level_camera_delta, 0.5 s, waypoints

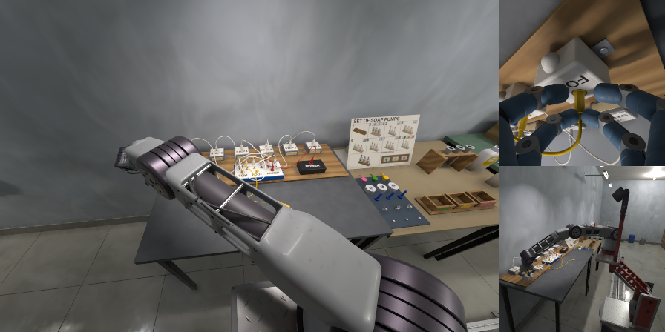R -365 616 579, 31 81 50, -85 -1 53, 22, tips 18 -19 131, 18 19 130, -18 6 143, -18 -11 144. Base. Head -6 45. Camera 692, 0 70 71, 100 0 0

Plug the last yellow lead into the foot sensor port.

R501497500498500501500t500500500i500500500m500485493r500518493 B500500500 E496499
